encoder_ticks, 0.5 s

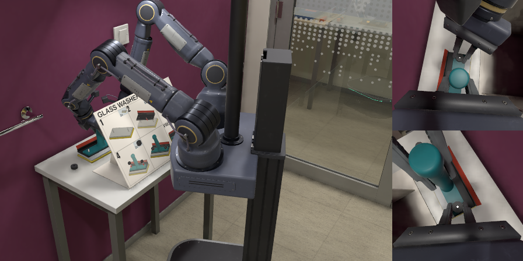R joints -6 50 -15 114 111 9 26, 477 -149 844, 33 27 -91, 63 -77 0, 24. L joints -23 68 -7 71 22 51 72, 508 -91 889, -20 -45 -87, -92 40 0, 31. Torso joints 582. Base. Camera -121 1331 1741, 14 -86 -49, -99 -17 1
1976,2621,1879,3349,3315,2150,2342,24,1791,2827,1966,2860,2302,2628,2869,31,582,0,0,2048

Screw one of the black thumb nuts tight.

1982,2619,1888,3345,3308,2142,2349,39,1791,2831,1965,2863,2302,2622,2870,0,582,0,0,2048
